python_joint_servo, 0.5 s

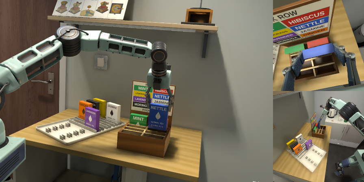R joints 30 58 -66 66 -102 -77 -78, 447 -569 210, 43 -12 -89, -25 -97 1, 86. Torso joints 373. Base. Camera -654 -468 503, 98 1 -21, 3 -100 8
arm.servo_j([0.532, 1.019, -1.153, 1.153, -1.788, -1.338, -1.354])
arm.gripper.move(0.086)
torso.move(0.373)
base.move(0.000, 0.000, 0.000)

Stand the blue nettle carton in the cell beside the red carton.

arm.servo_j([0.539, 1.050, -1.116, 1.190, -1.756, -1.301, -1.406])
arm.gripper.move(0.083)
